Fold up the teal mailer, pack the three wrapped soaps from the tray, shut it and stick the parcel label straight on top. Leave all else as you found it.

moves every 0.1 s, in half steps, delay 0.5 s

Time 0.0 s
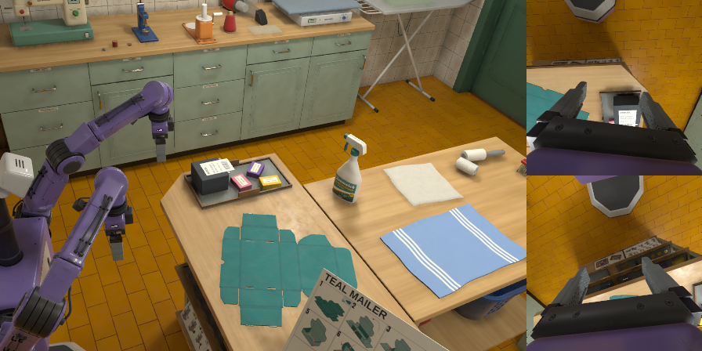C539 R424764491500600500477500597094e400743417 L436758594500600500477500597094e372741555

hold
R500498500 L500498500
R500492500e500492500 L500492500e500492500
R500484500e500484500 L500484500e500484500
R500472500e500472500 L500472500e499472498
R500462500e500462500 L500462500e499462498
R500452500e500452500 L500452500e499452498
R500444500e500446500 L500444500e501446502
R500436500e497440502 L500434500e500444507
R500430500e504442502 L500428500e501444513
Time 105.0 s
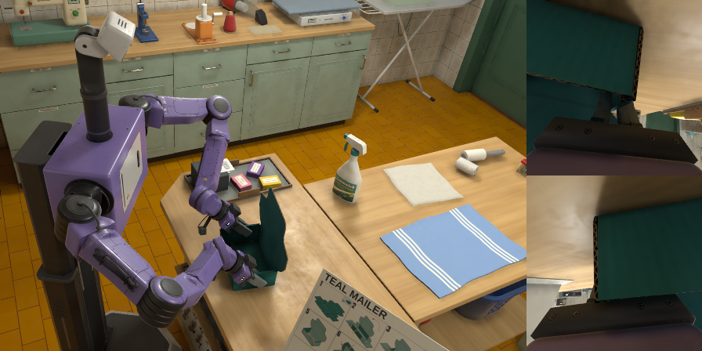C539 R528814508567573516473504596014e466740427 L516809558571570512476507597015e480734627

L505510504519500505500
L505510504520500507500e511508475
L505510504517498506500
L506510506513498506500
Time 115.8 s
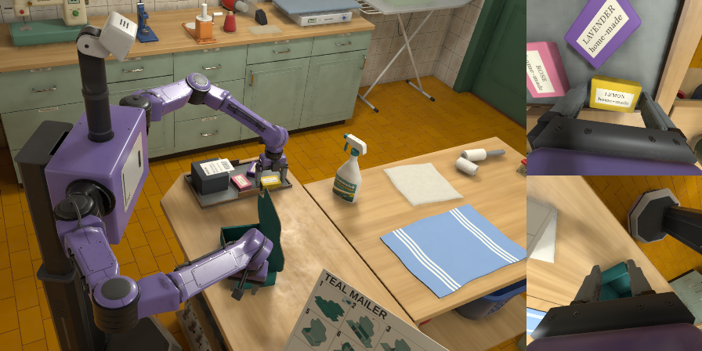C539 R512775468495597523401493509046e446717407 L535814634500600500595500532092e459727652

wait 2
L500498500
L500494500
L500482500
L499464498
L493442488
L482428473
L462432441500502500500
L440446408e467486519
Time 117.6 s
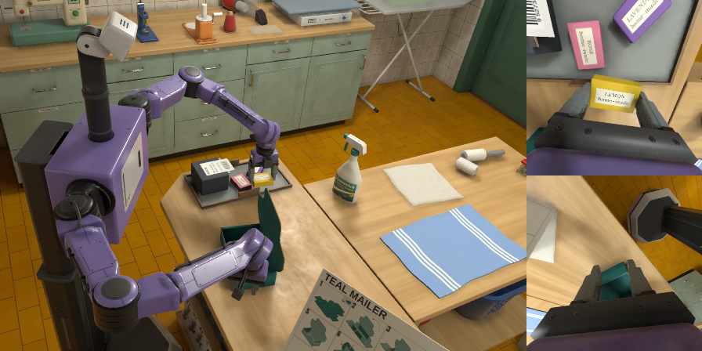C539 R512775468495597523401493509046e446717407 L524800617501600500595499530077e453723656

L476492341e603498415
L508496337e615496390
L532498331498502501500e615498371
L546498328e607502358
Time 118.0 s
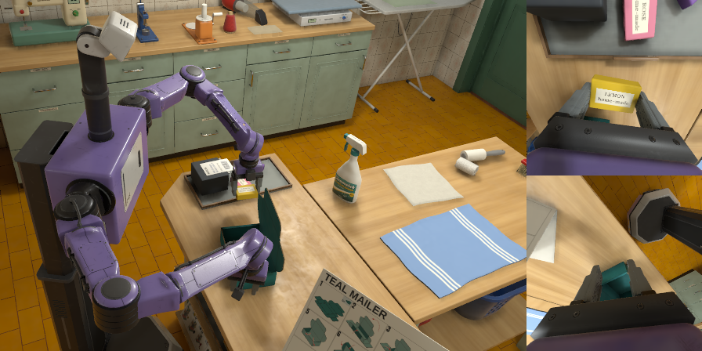C539 R512775468495597523401493509046e446717407 L509797594500600500596499528077e455721654

L550498326e592504348
L551500328499502498500e577506341
L551500328e561508338
L550500335e544516339
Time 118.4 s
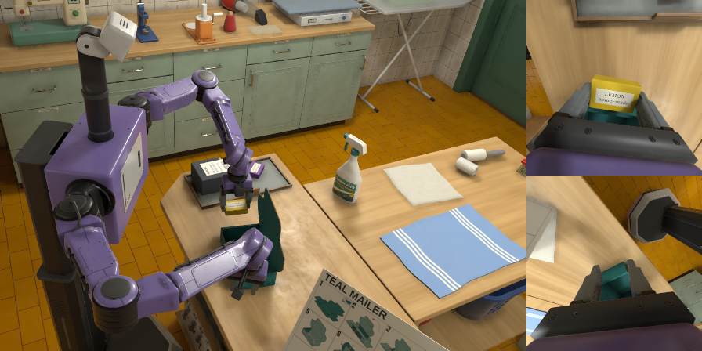C539 R512775469495597523401493509046e446717407 L503796570500600501596500527077e469721644

L544498359
L532498392
L519498433
hold
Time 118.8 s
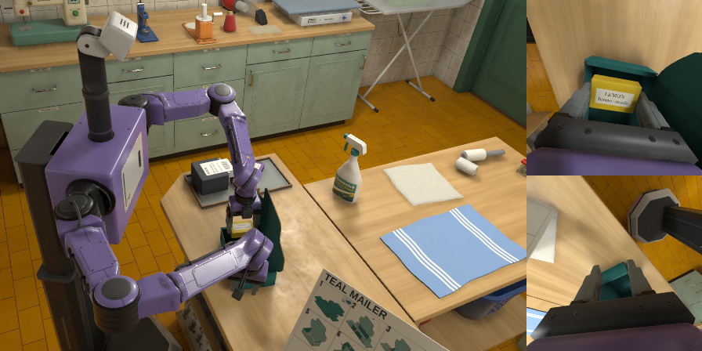C539 R512775468495597523401493509046e446717407 L510796544499600501597501526077e485721621

hold
hold
hold
hold
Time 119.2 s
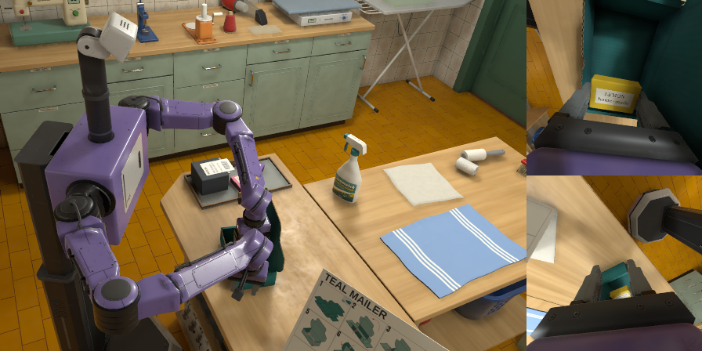C539 R512775468495597523401493509046e446717407 L517796521500600501597500525077e490723598

L500508500
R500500500 L500520500
L498542501
L500560500e497538495
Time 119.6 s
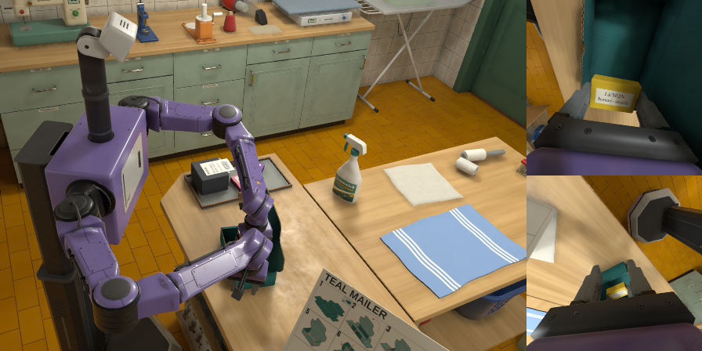C539 R512775468495597523401493509046e446717407 L518796517500600500597500525077e490723594

L500572500
L500576500
L499568503
L498558501
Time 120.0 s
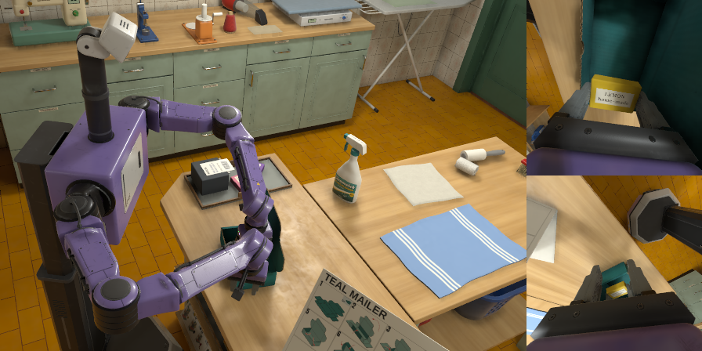C539 R512775468495597523401493509046e446717407 L518798517500600500597500525077e490723594

L498542501
L498528501
L500514500
hold
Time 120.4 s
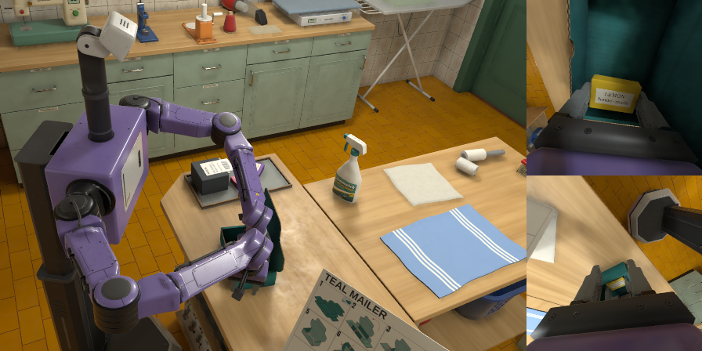C539 R512775468495597523401493509046e446717407 L519808517500600500597500525077e490729592

hold
hold
L500500500
hold
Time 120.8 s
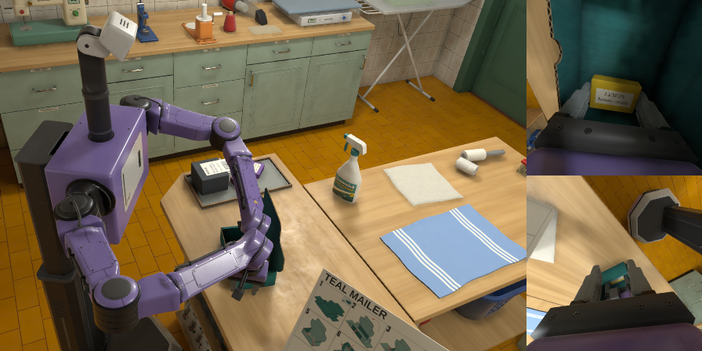C539 R512775468495597523401493509046e446717407 L518815517500600500597500525077e490733591

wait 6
L500500500500500500510
L500500500500500500507
hold
hold
hold
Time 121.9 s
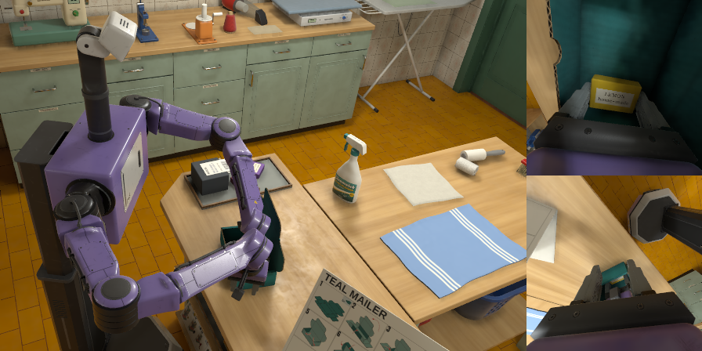C539 R512775468495597523401493509046e446717407 L518815517500600500597500525077e490733591

L500484500
L500462500
L499434505
L494412513e505452529
L482410540501496502500e500448560
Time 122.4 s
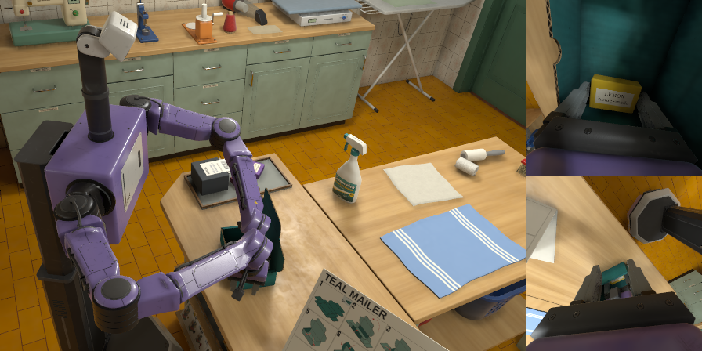C539 R512775468495597523401493509046e446717407 L518815517500600500597500525084e490733591

L465426576499492503500e495454591
L450452614501488502500e484458625
L437476643501486502500e467470648
L428488659501486502500
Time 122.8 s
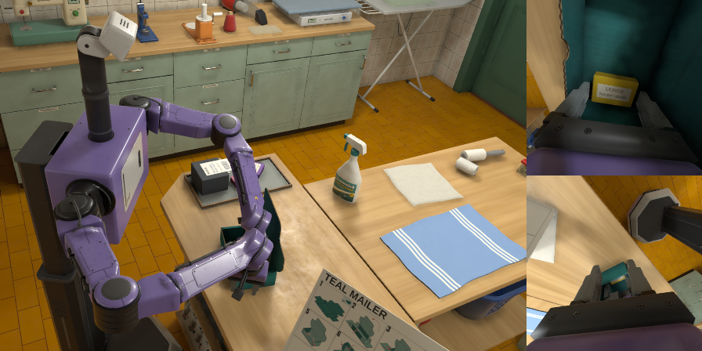C539 R512775468495597523401493509046e446717407 L518809517501600500597499525084e490730591

L423494667501484502500
L421496668501484502500e414486663
L421496668501484502500e397494654
L430496667501482502500e378504649
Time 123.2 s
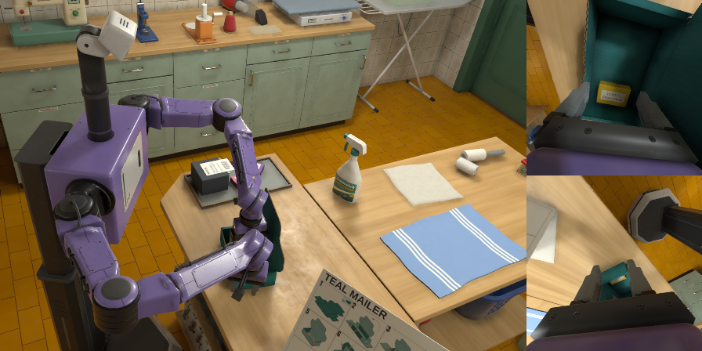C539 R512775468495597523401493509046e446717407 L514798528501600500596500529084e490722603

L446496667501478502500e364508636
L475500669501470502500
L508500671501460502500
L536502671501454502500
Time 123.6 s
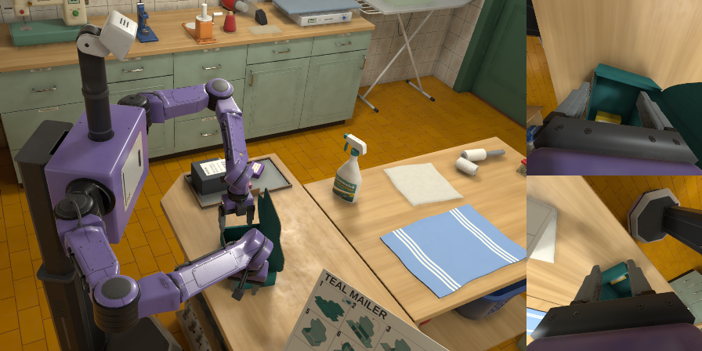C539 R512775468495597523401493509046e446717407 L503797554501600500593499537084e481719628

L553500673501450502500
L560502673501448502500
L564500675503446501500
L564502675503446501500
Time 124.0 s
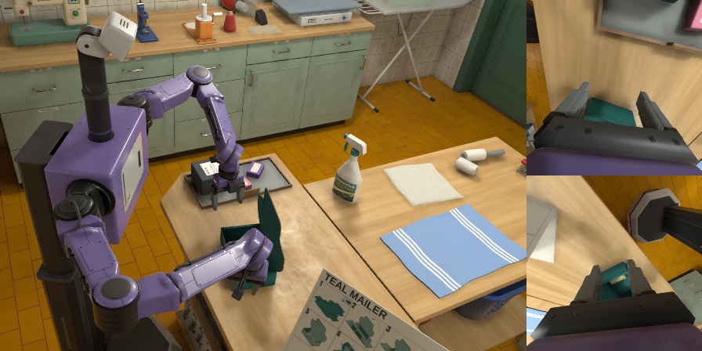C539 R512775468495597523401493509046e446717407 L495796579501600499588500548084e461720650

L566500674503448501500
L565500673503448501500
L565500670502448499500
L557500652502454499500
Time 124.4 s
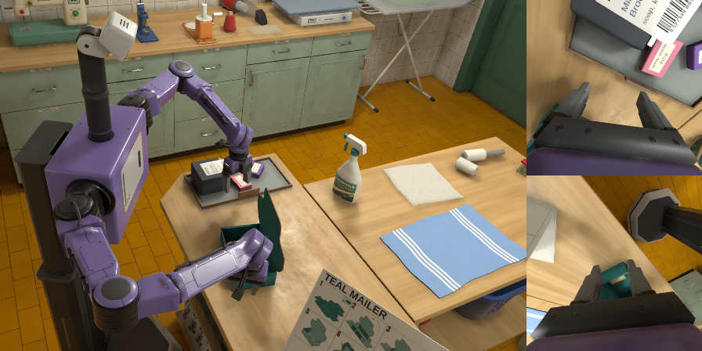C539 R512775468495597523401493509046e446717407 L503796606500600499572501569084e444721660

L546500624502462499500
L530500584502474499500
hold
hold
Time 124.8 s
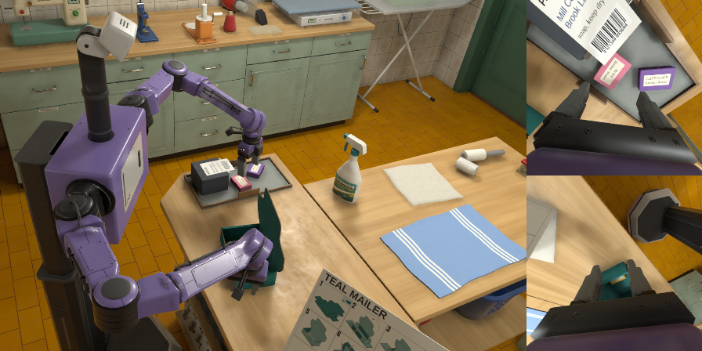C539 R512775468495597523401493509046e446717407 L514796632500600500550501587084e438721662

hold
hold
L501502502500500500508
L500514500
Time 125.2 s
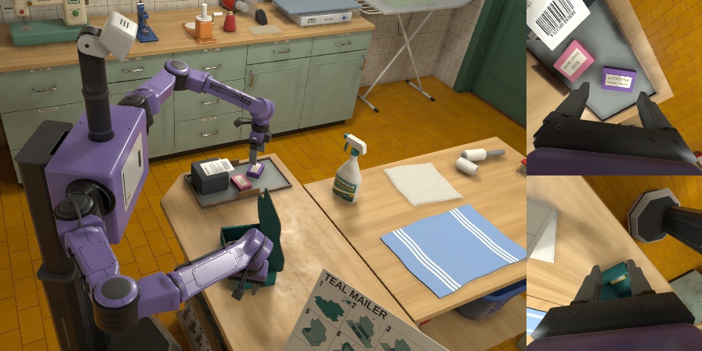C539 R512775469495597523401493509046e446717407 L521797651500600499532501595084e440721661

L498532501
L497556499500498500500
Re502500499 L497572499e516516495
L497578499
L497572499
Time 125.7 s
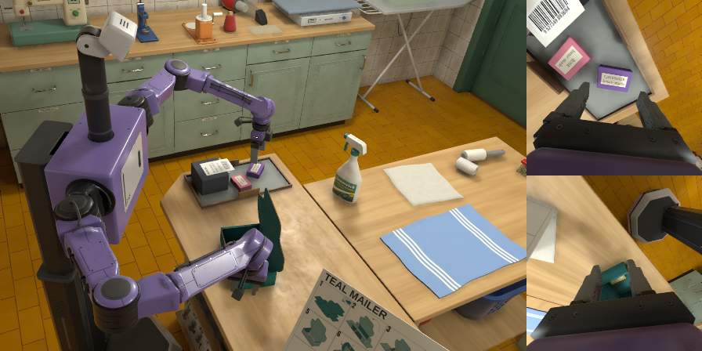C539 R512775468495597523401493509046e446717407 L521797652500600500530500595092e440721661

L498556501
L499538498
L500522500
hold
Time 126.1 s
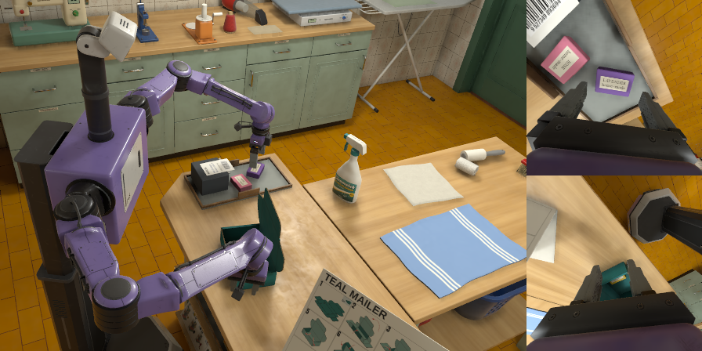C539 R512775468495597523401493509046e446717407 L521803652500600500530500595092e442721661

hold
hold
hold
L500500500500500500480
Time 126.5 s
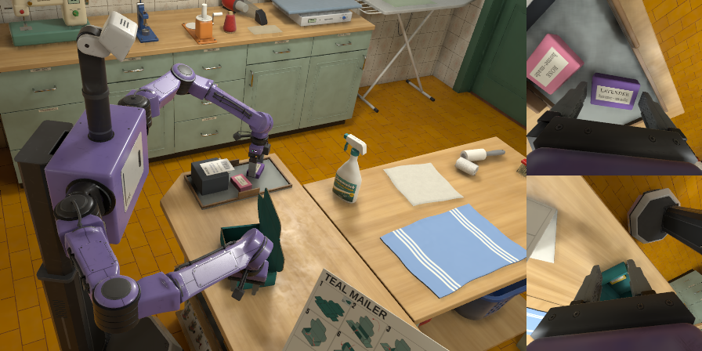C539 R512775468495597523401493509046e446717407 L521813652500600500529500596092e445724660

hold
hold
hold
hold
L500500500500500500493
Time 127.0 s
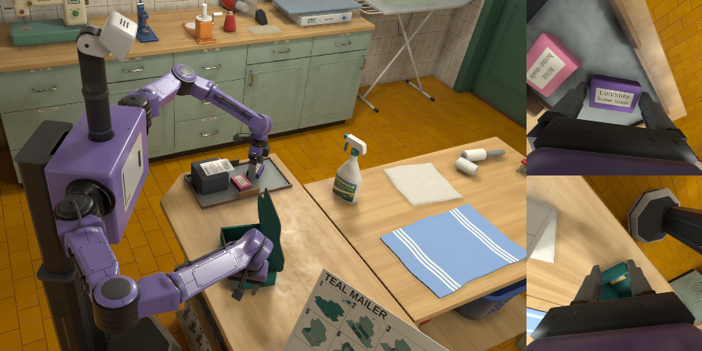C539 R512775468495597523401493509046e446717407 L521815652500600500529500596092e445724659

L500498500
hold
L500490500
L499478498
L497458495500500500504
L494436485500504500500
L489428460500512500500
L478436422500524500500
L466452385501536502500
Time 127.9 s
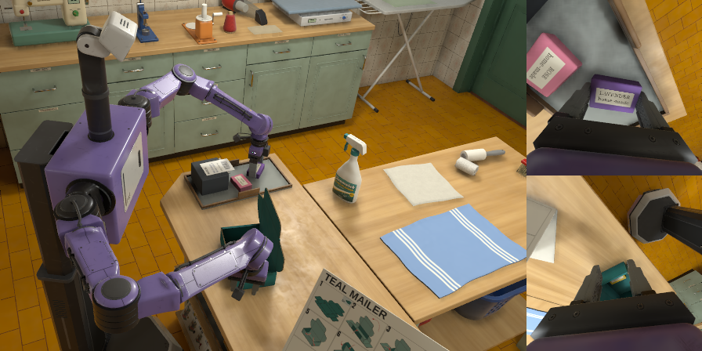C539 R512775468495597523401493509046e446717407 L521814652500600500529500596077e445724659

L458468358501546502500
L453478342501550502500
L451484334498552501500
L450486333498554501500e535496489
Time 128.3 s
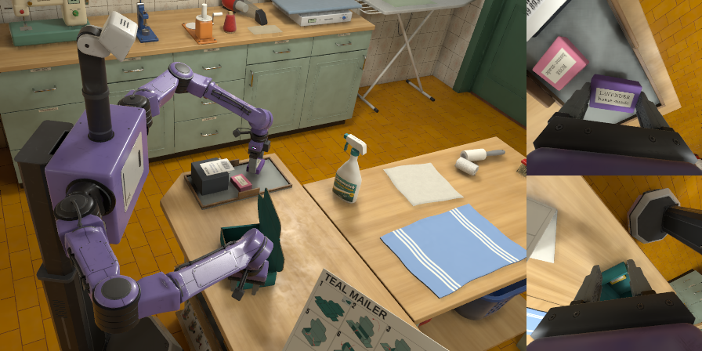C539 R512775468495597523401493509046e446717407 L520807650500600500531500595077e442722661

L449486331498554501500e550496483
L447488332498554501500e563496473
L449486331498554501500e575494466
L454488332498552501500
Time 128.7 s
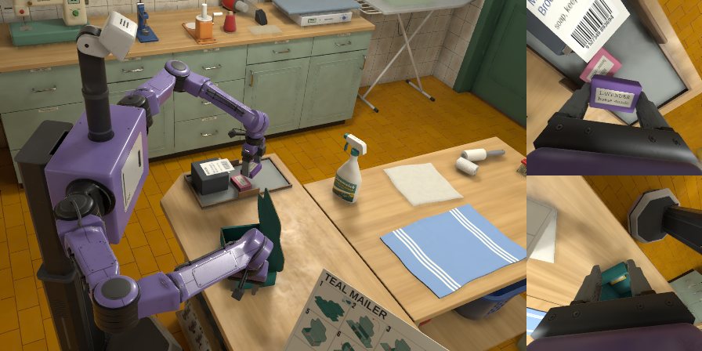C539 R512775468495597523401493509046e446717407 L515800631500600501550499586077e440721661

L468488332498548501500
L487492332498542501500
L513494334498534501500e624488394
L533498333500528500500e621496377
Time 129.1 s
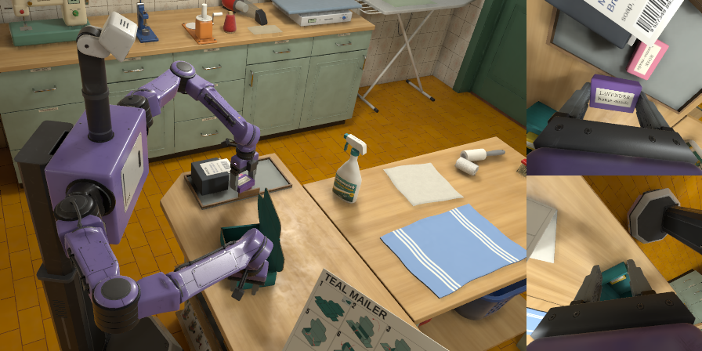C539 R512775468495597523401493509046e446717407 L507798606500600501572499569077e447721659

L547498332500524500500e611500365
L551500332499522498500e597506356
L553498336497520499500e580508355
L546498351497518499500e561510366
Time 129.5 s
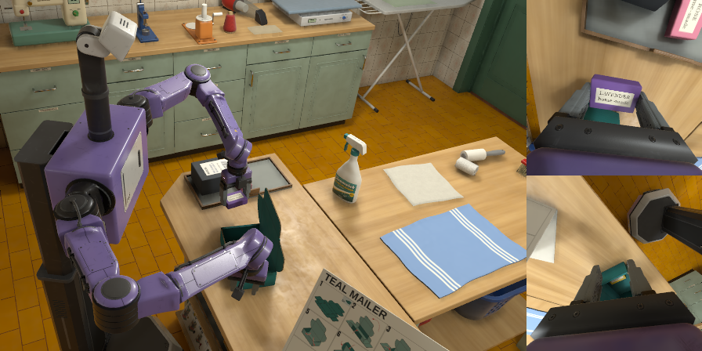C539 R512775468495597523401493509046e446717407 L501796580500600500588500548077e462718650

L539498379497514499500e542512388
L527498415497510499500
L514500453
hold
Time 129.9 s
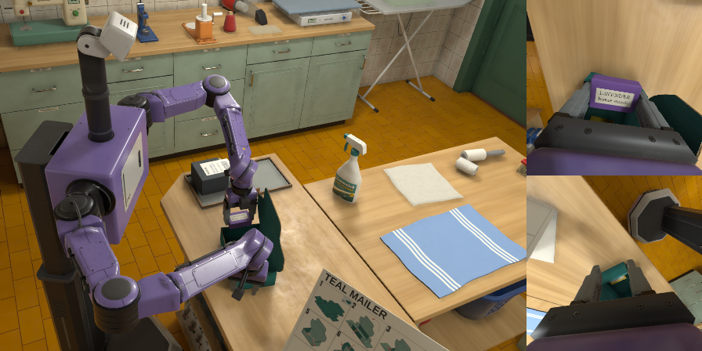C539 R512775468495597523401493509046e446717407 L507796555499600501594500535077e480718630

hold
hold
hold
hold
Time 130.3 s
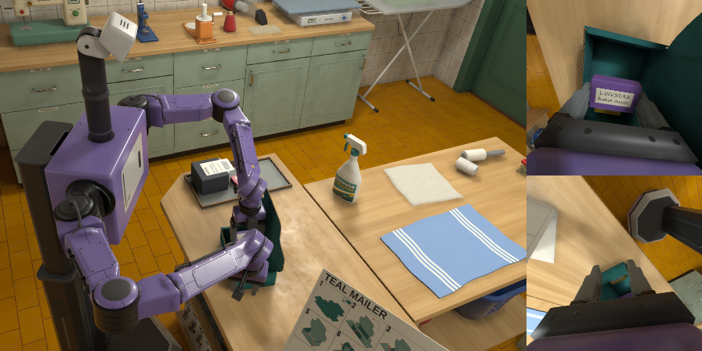C539 R512775468495597523401493509046e446717407 L514796534499600501596501526077e488719611

L502508499
L500520500
L500542500
L500560500
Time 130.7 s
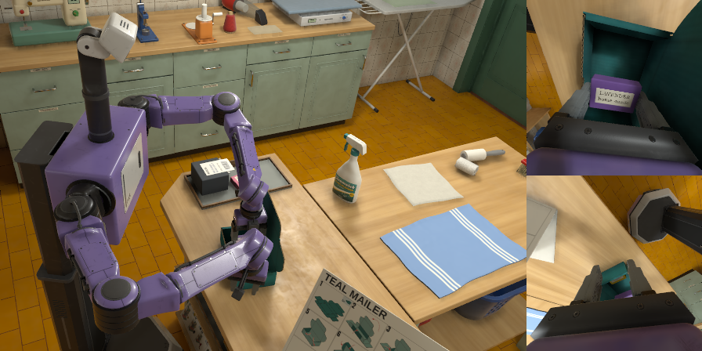C539 R512775468495597523401493509046e446718407 L514796532500600500597501525077e489720609

L500572500e502542487
L500576500e499546491
L500568500e498544492
L498558501
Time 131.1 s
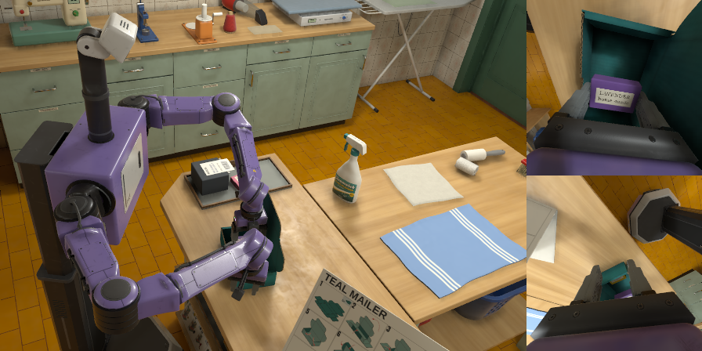C539 R512775468495597523401493509046e446718407 L515798531499600500597501525077e489720608

L498542501
L498528501
hold
L500506500
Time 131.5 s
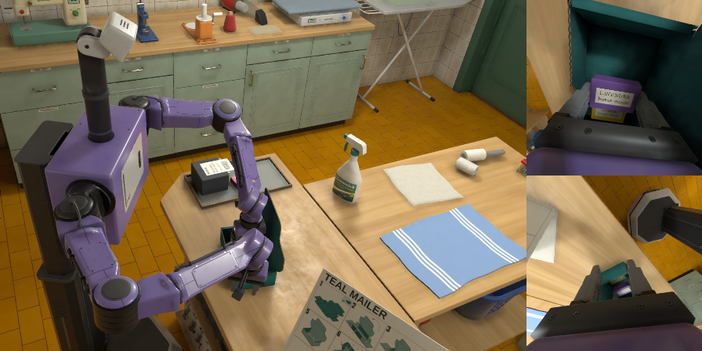C539 R512775468495597523401493509046e446717407 L515809531499600500597501525077e489726607

L500504500500502500500
hold
hold
hold
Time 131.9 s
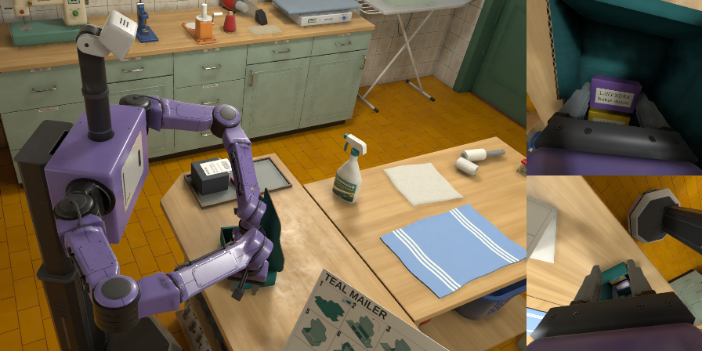C539 R512775468495597523401493509046e446717407 L515815532500600500597500525077e489730606

L500500500500500500500
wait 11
L500500500500500500510
L500500500500500500507
hold
hold
hold
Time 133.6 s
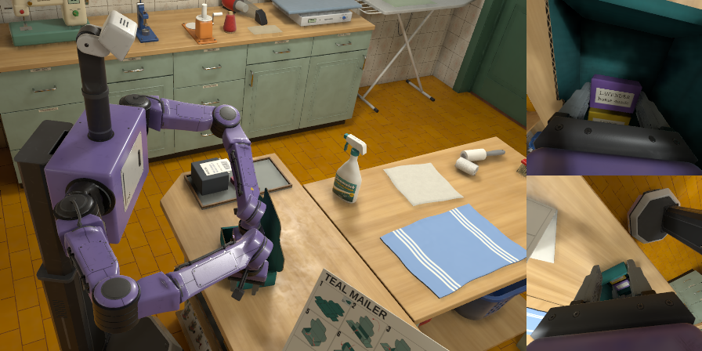C539 R512775468495597523401493509046e446717407 L515815532500600500597500525077e489730605

hold
L500498500
L500482500
L500462500
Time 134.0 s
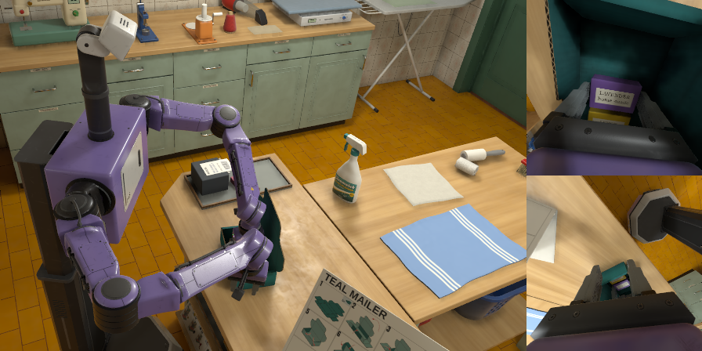C539 R512775468495597523401493509046e446717407 L515815531500600500597500525084e489730605

L498432504
L493412511500502500500e497454527
L482410538500506500500
L465426568500512500500
L448450606500516500500e460466611
L433470633501522502500e441482633
L424482650501524502500e421490644
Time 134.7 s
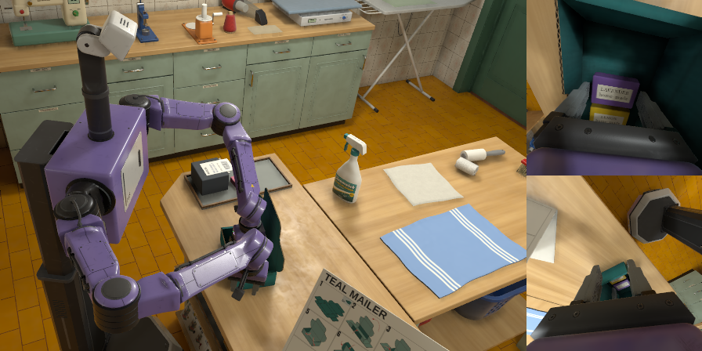C539 R512775468495597523401493509046e446717407 L515811531500600500597500525084e489727606

L420488654501526502500e404498643
L426486656501528502500e386498639
L436484657503532501500e371504629
L462476658503544501500
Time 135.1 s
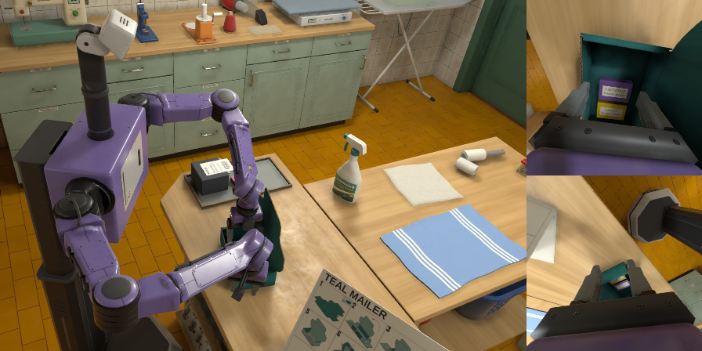C539 R512775468495597523401493509046e446716407 L511799539500600499598500520084e486720617

L489468658503558501500
L518464660501572502500
L535464662501580502500
L545478663501584502500
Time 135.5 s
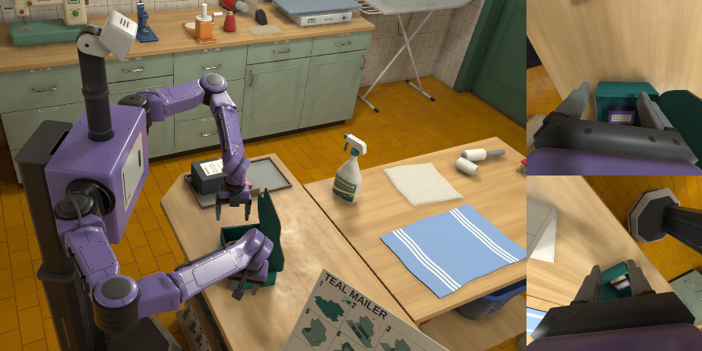C539 R512775468495597523401493509046e446717407 L499796563500600499600500507084e473719640

L550498663503586501500
L551520660503584501500
L548534655503582501500
L540538634502570499500
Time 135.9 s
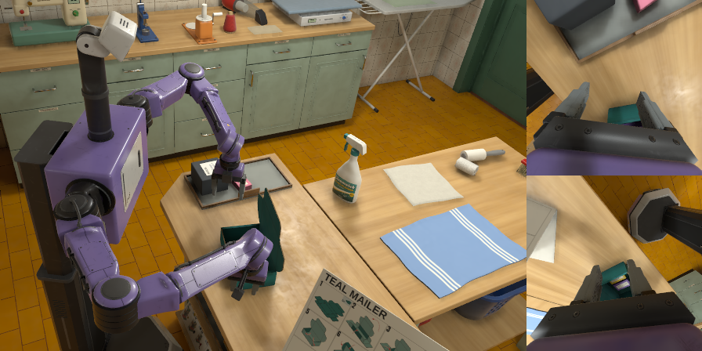C539 R512775468495597523401493509046e446717407 L496791587501600500598499480084e452719656

L531532607502554499500
L520522567502534499500
L509512536
hold
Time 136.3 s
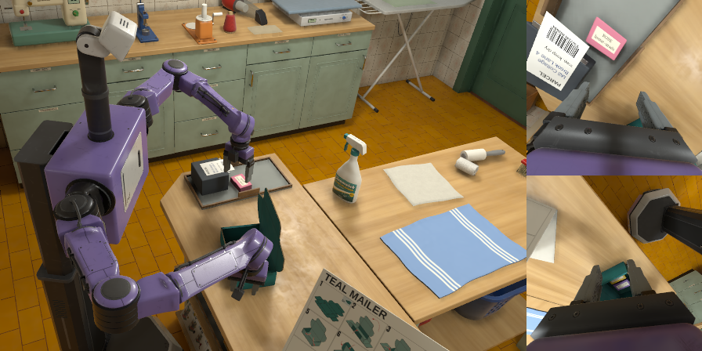C539 R512775468495597523401493509046e446717407 L504789611500600499580500439084e438721662

hold
L501500502
hold
L500502500500500500508
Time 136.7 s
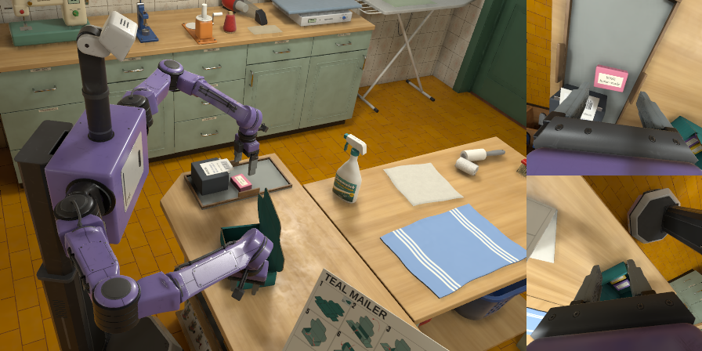C539 R512775469495597523401493509046e446717407 L509794629500600500556500417084e434722663

L500512500
L499528498
L498552501
L498572501500498500500
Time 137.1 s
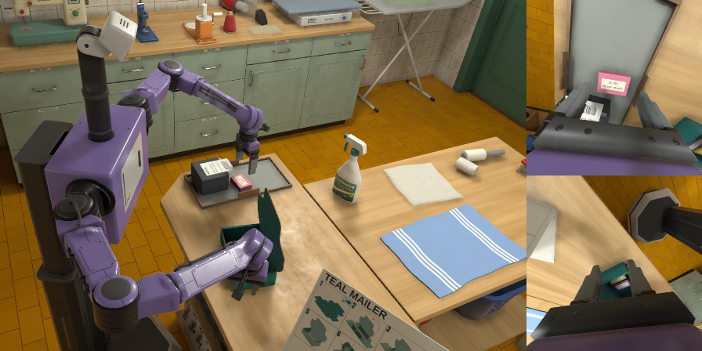C539 R512775468495597523401493509046e446717407 L510795631500600500553500415084e434722663

L498578501
L498574501
L500556500
L498542501
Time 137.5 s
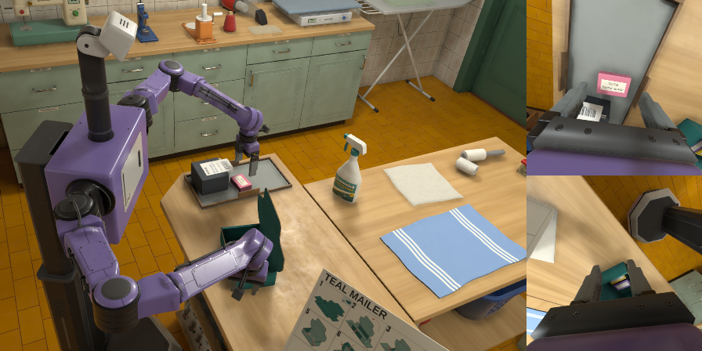C539 R512775468495597523401493509046e446717407 L510797631500600500553500415092e434722663

hold
hold
L500504500
hold
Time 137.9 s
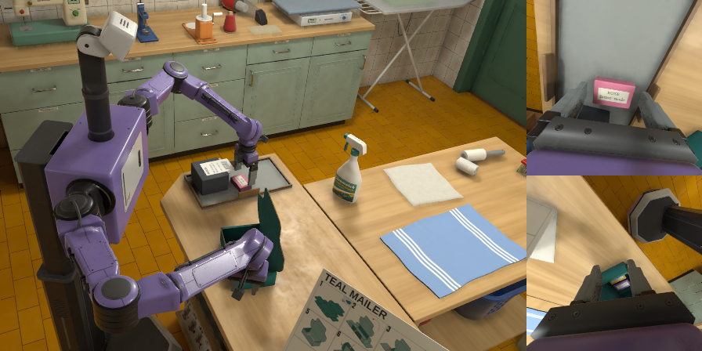C539 R512775468495597523401493509046e446717407 L509809631499600500554501416092e438723662

hold
hold
L500500500500500500480
hold
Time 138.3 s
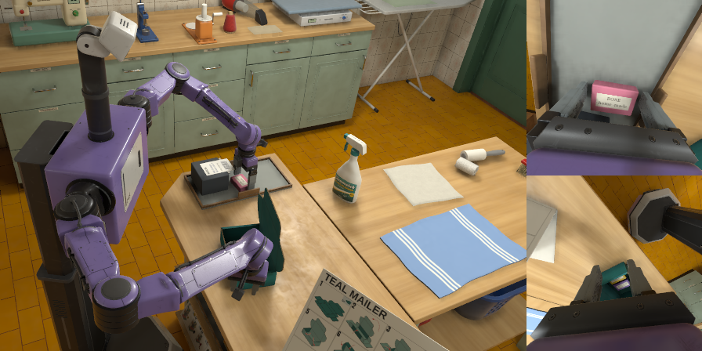C539 R512775468495597523401493509046e446717407 L509813631500600500554500416092e439724662

hold
hold
hold
L500500500500500500493
hold
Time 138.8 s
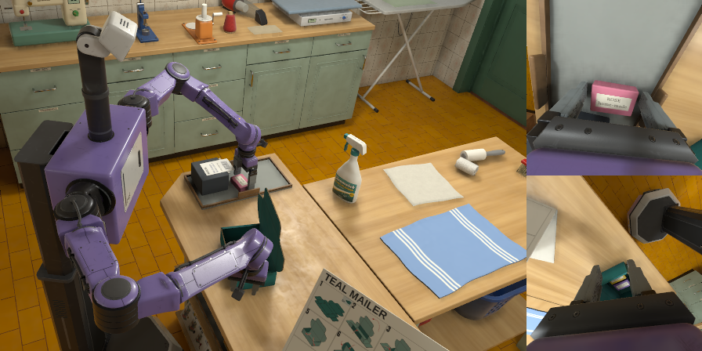C539 R512775468495597523401493509046e446717407 L509813631500600500554500416088e439724662

L500498500
L500494500
L500482500
L502466499
L503444489500494500504
L506428471500484500500
L515430434500462500500
Re502500499 L524442396500440500500e551492484
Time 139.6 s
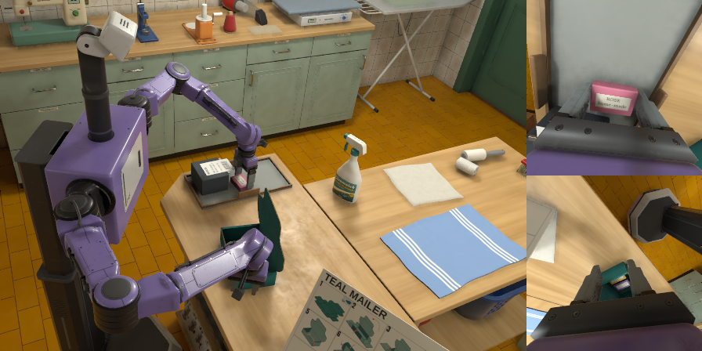C539 R512775468495597523401493509046e446717407 L509813631500600500554500416077e439724662

L521458364500422500500
L510470344498414501500
L482478340498412501500
L455480341498416501500
